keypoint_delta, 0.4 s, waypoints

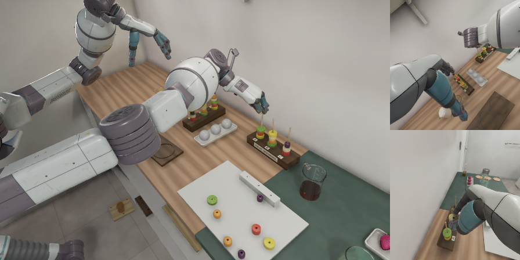R 189 555 839, 40 88 26, 55 0 -84, 10, tips 23 36 153, 23 78 155, 9 56 78. L -214 358 955, 0 100 0, -95 0 -32, 119, tips 21 14 152, 30 -130 154, 6 -130 154. Base. Camera 756, -7 60 80, 99 11 0

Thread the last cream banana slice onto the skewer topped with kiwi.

R519506514498500503487502520t502513496i502487496m500500501 L500500500 B500500500
